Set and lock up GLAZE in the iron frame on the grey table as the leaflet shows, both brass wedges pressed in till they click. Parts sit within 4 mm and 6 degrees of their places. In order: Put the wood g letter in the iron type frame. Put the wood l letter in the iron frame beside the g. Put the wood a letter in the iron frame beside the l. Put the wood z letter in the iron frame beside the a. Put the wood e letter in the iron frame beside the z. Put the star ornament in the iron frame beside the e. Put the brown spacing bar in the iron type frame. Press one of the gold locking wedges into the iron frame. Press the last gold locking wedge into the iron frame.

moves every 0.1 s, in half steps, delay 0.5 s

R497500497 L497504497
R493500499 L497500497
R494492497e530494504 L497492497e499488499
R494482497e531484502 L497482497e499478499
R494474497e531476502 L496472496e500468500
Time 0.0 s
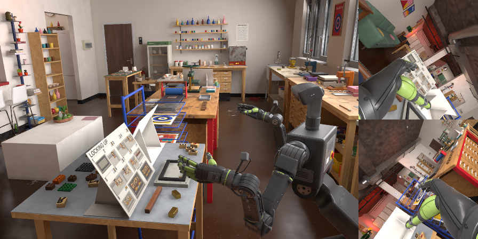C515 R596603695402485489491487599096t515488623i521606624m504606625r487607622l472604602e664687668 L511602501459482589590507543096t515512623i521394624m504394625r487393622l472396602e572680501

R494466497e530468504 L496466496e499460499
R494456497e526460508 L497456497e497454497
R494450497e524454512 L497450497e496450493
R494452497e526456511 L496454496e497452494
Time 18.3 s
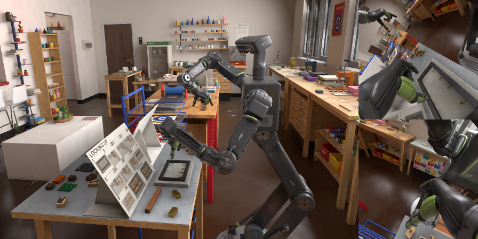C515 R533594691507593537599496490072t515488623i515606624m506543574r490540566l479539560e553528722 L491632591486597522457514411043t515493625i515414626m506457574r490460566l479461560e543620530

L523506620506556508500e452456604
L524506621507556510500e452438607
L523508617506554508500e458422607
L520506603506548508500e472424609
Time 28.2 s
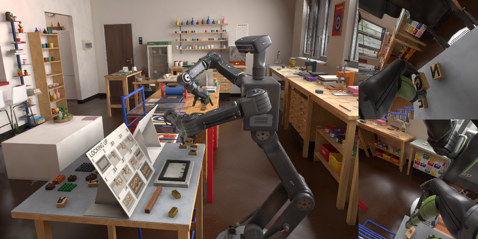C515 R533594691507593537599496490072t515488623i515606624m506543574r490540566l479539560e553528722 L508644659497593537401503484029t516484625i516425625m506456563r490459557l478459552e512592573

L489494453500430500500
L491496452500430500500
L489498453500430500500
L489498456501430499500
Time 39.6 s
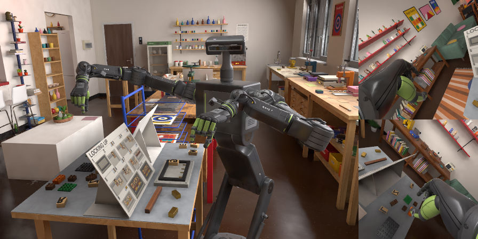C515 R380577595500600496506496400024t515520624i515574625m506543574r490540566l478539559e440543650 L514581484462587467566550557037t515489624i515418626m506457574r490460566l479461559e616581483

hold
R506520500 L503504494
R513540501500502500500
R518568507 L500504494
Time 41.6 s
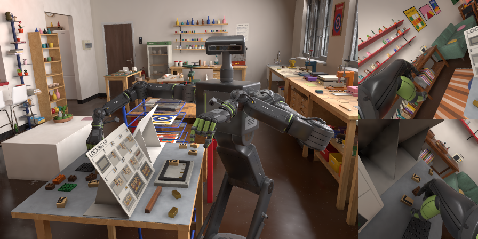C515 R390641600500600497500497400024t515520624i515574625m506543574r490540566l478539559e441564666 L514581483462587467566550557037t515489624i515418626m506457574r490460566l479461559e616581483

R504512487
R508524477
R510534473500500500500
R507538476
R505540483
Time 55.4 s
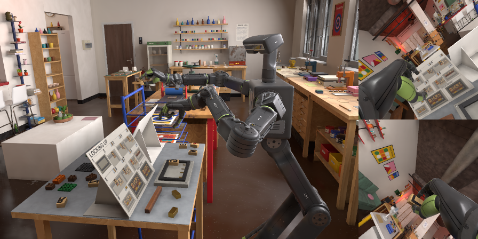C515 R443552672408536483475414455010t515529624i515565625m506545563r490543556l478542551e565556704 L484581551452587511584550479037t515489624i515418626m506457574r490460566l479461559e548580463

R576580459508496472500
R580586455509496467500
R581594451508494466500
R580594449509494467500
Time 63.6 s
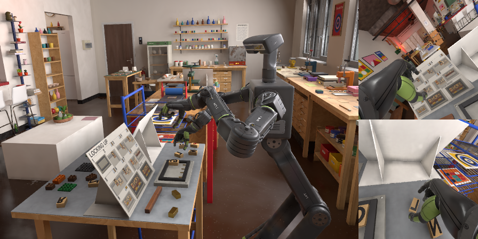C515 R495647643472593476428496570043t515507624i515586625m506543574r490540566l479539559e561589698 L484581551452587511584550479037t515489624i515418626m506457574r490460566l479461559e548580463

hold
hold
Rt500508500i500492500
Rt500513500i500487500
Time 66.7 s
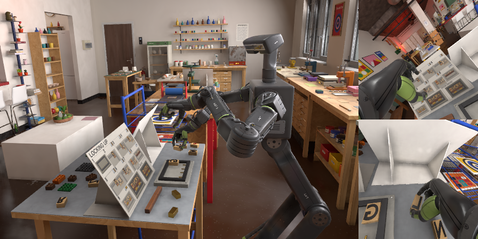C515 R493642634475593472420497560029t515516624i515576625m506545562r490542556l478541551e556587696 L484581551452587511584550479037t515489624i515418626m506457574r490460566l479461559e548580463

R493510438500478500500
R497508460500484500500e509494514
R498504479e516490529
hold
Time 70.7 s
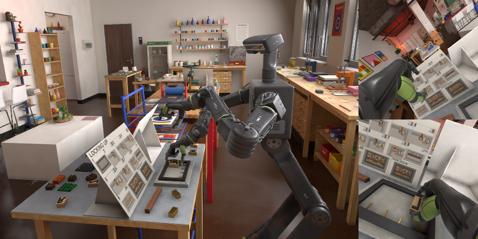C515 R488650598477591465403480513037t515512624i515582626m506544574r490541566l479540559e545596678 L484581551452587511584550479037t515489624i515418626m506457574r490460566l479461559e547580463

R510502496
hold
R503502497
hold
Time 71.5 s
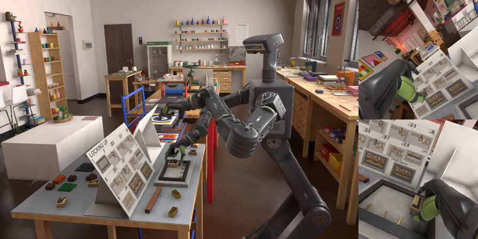C515 R487650598476590465403479513037t515511624i515582626m506544574r490540566l478540559e545597678 L484581551452587511584550479037t515489624i515418626m506457574r490460566l479461559e547580463

R507426524506502503500e526448565
R512414545510502507500e538440576
R518414562513502510500e554436588
R521412570516502510500e565434591
R519412572516502510500e575436589
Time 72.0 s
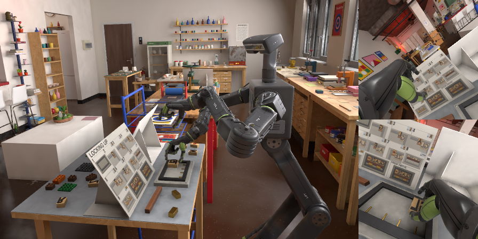C515 R488645598476591465403479513037t515511624i515582626m506544574r490540566l478540559e544594679 L484581551452587511584550479037t515489624i515418626m506457574r490460566l479461559e547580463

R519414572516502510500e585440585 L500506492
R519416572516502510500e597446586
R519418575517502511500e607452582
R520422578517504511500e619460579 Le444510543
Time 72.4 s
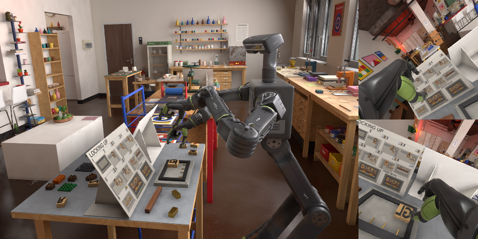C515 R490627610470591472405473513037t515511624i515582626m506544574r490540566l478540559e546582687 L484581551452587512584550479037t515489624i515418626m506457574r490460566l479461559e547580463

R521422579517504511500e628464572
R521426576516504510500
R519432569513502510500
R516438561513502510500
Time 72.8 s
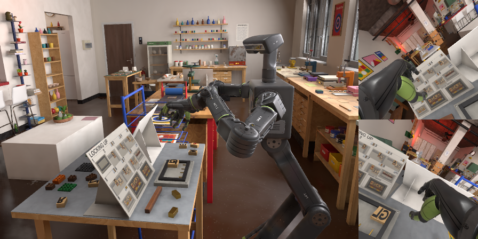C515 R494608627462591483407464511037t515511624i515582626m506544574r490540566l478540559e556569699 L484581551452587511584550479037t515489624i515418626m506457574r490460566l479461559e547580463

R511458544511502505500
R505474524507502504500
R500490508
hold
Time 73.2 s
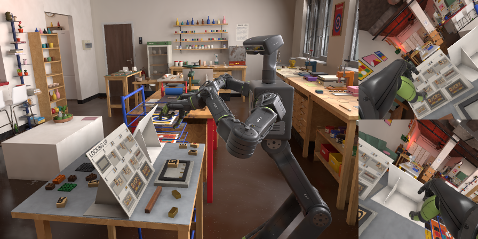C515 R498591646454589495411455509037t515511624i515582626m506544574r490540566l478540559e571560709 L484581551452587511584550479037t515489624i515418626m506457574r490460566l479461559e547580463

hold
R500502494
hold
L493506485497500500500
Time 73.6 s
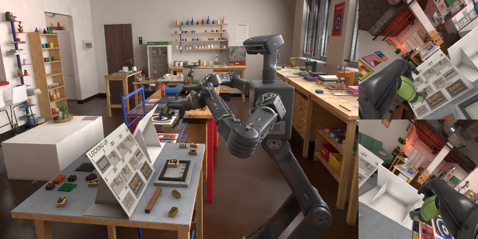C515 R500582656450586501414450507037t515511624i515582626m506544574r490540566l478540559e583559713 L484580551452587511584550479037t515489624i515418626m506457574r490460566l479461559e547580463

L478506462487496496500
L462506430474492492500e454482530
L449504395466488486500e466468517
L446498361462484482500e479466507
L452490334460482478500e489462500
L465484312464484474500e500462497
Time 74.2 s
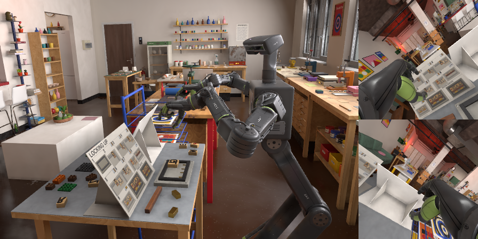C515 R500582656450586501414450507037t515511624i515582626m506544574r490540566l478540559e583559713 L483581549452587509584549478037t515489624i515418626m506457574r490460566l479461559e548580463

Re557516516 L486480308474486472500e511464494
L503480316481488473500e517470494
L516486334488490478500e517480494
L522492365495494482500e514488497
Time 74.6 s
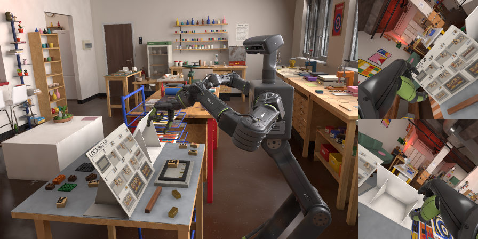C515 R500582656450587501414450507037t515511624i515582626m506544574r490540566l478540559e583559713 L473580524462591481591534477037t515489624i515418626m506457574r490460566l479461559e551573460

L523496405501498487500e507494501
L516500443501500493500e494496503
L507500476e486494506
hold
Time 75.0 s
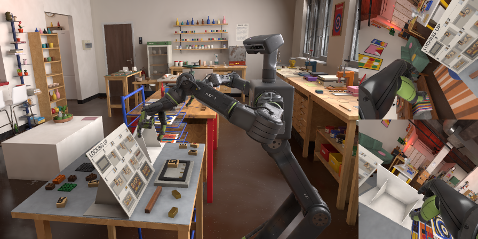C515 R500582656450586501414450507037t515511624i515582626m506544574r490540566l478540559e583559713 L471575484483591462598511483037t515489624i515418626m506457574r490460566l479461559e561566455

L499504499
hold
hold
hold
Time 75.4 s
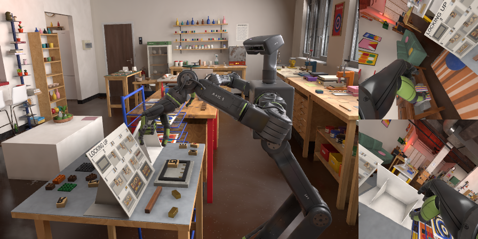C515 R500582656450586501414450507037t515511624i515582626m506544574r490540566l478540559e584560713 L476574466491592462599504484037t515489624i515418626m506457574r490460566l479461559e568565453

L500506497
L497508497
L497508497
hold
hold
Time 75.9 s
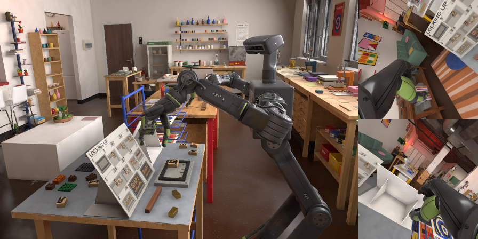C515 R500582656450587501414450507037t515511624i515582626m506544574r490540566l478540559e583559713 L476574466491592461599504485037t515489624i515418626m506457574r490460566l479461559e568565453

hold
B501500498
B503500492
B506501483
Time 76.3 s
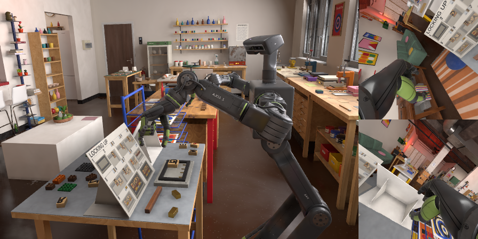C515 R500582656450586501414450507037t515511624i515582626m506544574r490540566l478540559e583559713 L475574466491592461599504485037t515489624i515418626m506457574r490460566l479461559e568565453

B509501474
B512501466
B515501458
B518501450
B520501442
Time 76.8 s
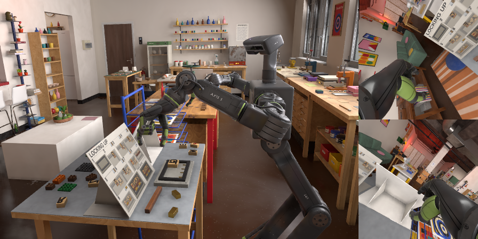C515 R501582657450586502414450509037t515511624i515582626m506544574r490540566l478540559e584559714 L473574468490592462598504483037t515489624i515418626m506457574r490460566l479461559e566565453

B522501437
B524501432
B525501427
B526501423
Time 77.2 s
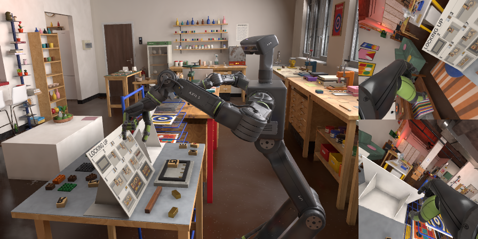C515 R504582669450586508415450518037t515511624i515582626m506544574r490540566l478540559e592559716 L456574484486592463596504472037t515489624i515418626m506457574r490460566l479461559e549565458

B528501419
B529501418
B529501417
B529501417
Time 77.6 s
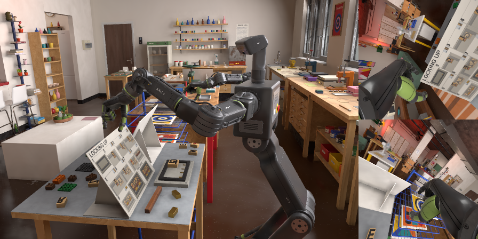C515 R513582689453586517420450534037t515511624i515582626m506544574r490540566l478540559e608560718 L430574517479592466589504454037t515489624i515418626m506457574r490460566l479461559e517565473

B529502419
B528502421
B527502424
L528484494500500503500 B525501427
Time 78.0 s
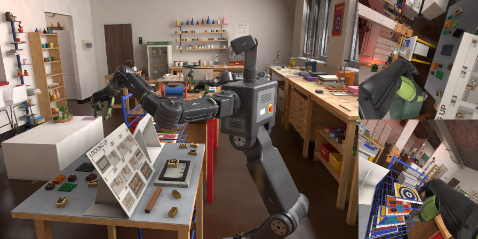C515 R530582711458586528431450552037t515511624i515582626m506544574r490540566l478540559e629560715 L407574564471592472575504434037t515489624i515418626m506457574r490460566l479461559e483565499

R517496494 B523500432
B521500439
R487500496 B519501446
B517502453
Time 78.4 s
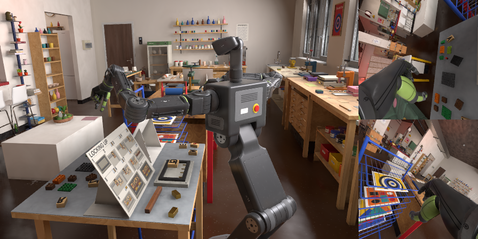C515 R547582728467587537445451567037t515511624i515582626m506544574r490540566l478540559e652560706 L393576615467592480557503418037t515489624i515418626m506457574r490460566l479461559e455565533

B514502460
L501500493 B511501468
B508500477
B505500486
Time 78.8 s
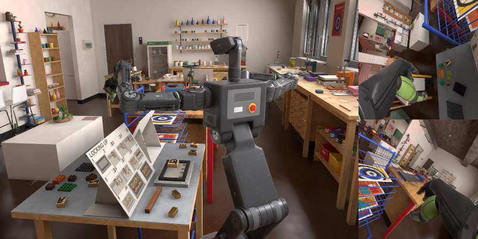C515 R572582738474587543460450577037t515511624i515582626m506544574r490540566l478540559e668560694 L399574657462592487540503408037t515489624i515418626m506457574r490460566l479461559e438564567

hold
hold
hold
hold
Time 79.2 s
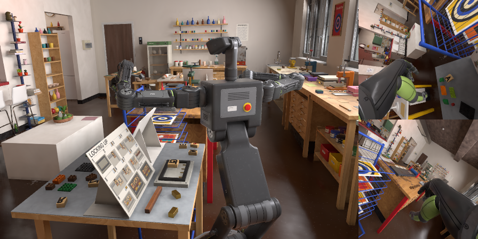C515 R583582742479587545469450581037t515511624i515582626m506544574r490540566l478540559e675560687 L401575681461592491529503404037t515489624i515418626m506457574r490460566l479461559e431564588

hold
hold
hold
hold
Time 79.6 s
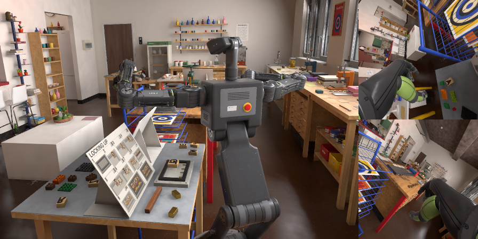C515 R585582742480587546470450581037t515511624i515582626m506544574r490540566l478540559e677560686 L402574684461592492528503404037t515489624i515418626m506457574r490460566l479461559e430564593

R499500496 L497504494i500501500
L491516497t500498500i500503500
L482534499t500492499i500509499m500500498r500499499l500500499
L469558500t500497500i500503500m500499500r500499500l500500501
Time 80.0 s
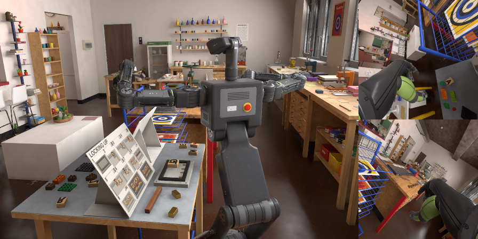C515 R585582742480587546470450581037t515511624i515582626m506544574r490540566l478540559e676560686 L402574684461592492528503404037t515489624i515418626m506457574r490460566l479461559e430564593

L460576501501498499500i500499500m500500501r500500501l500500501
R494500494 L456590502
L455594501501500499500t500501500
L460600501501500499500i500499500
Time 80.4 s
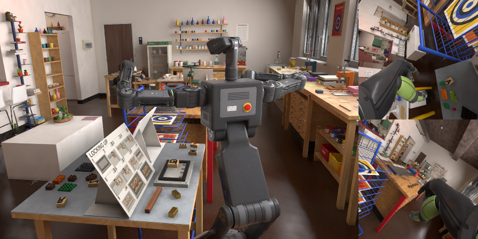C515 R585582742480587546470450581037t515511624i515582626m506544574r490540566l478540559e677561685 L402576684461592492528503404035t515488624i515420626m506457574r490460566l479461559e430565593

L465602502
L472604500
L477604500
L482608499501500499500
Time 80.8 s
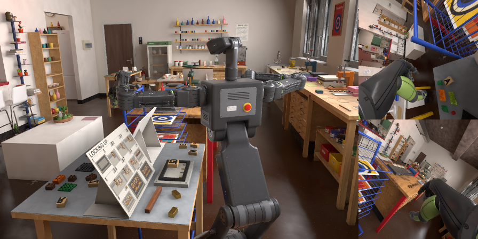C515 R585582742480587546470450581037t515511624i515582626m506544574r490540566l478540559e677561685 L394593685462592492529503404031t515485624i515421625m506457574r490460566l479461560e431566590

L482604499
L483598497
L487590499
L490568499
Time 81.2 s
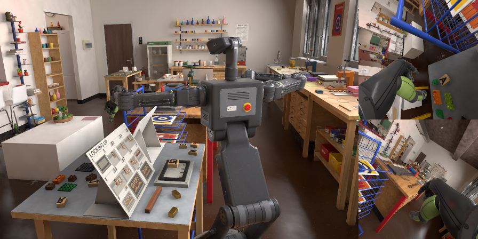C515 R585582742480587546470450581037t515511624i515582626m506544574r490540566l478540559e677561685 L387614686463592492529503404032t515486624i515421625m506457574r490460566l479461560e431567590

L491542497
L494522497
hold
hold
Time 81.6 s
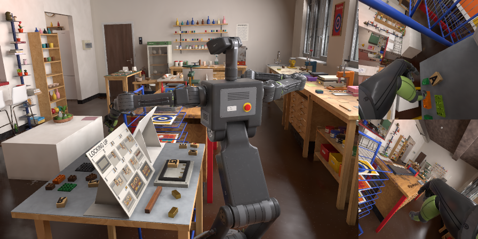C515 R585582742480587546470450581037t515511624i515582626m506544574r490540566l478540559e677561685 L383636686463593492529503404032t515486624i515421625m506457574r490460566l479461560e430570594

hold
hold
hold
hold
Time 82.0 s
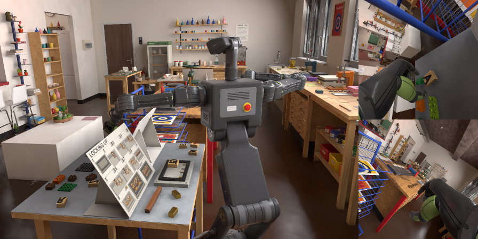C515 R585582742480587546470450581037t515511624i515582626m506544574r490540566l478540559e677561685 L382643687463593492529503404032t515486624i515421625m506457574r490460566l479461560e430573597

L499500496
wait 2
L497504497
L496506499
L494514506500498500500
L492524514e496512547
L490532519
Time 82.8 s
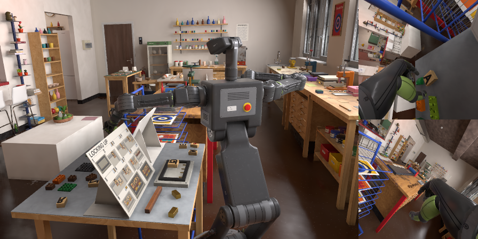C515 R585582742480587546470450581037t515511624i515582626m506544574r490540566l478540559e677561685 L382643687463593492529504404032t515486624i515421625m506457574r490460566l479461560e430573597

L490536519
L494540509
L496536501
L497532497
L500528497
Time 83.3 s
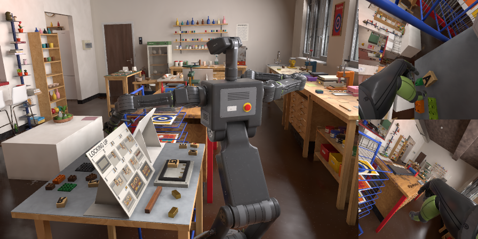C515 R585582742480587546470450581037t515511624i515582626m506544574r490540566l478540559e677561685 L382646688463593492530503405032t515486624i515421625m506457574r490460566l479461560e429574600

L499518496
L497508497
hold
Lt500494500i500506500
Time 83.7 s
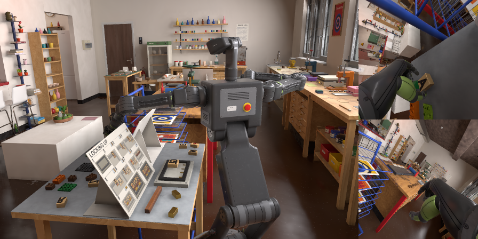C515 R585582742480587546470450581037t515511624i515582626m506544574r490540566l478540559e677561685 L380653691463593492530503405032t515486624i515421625m506457574r490460566l479461560e429576605

Lt500488500i500512500
Lt500488500i500512500
Lt500499500i500502500l500500499
Lt501496499i501506499m500500499r500500499
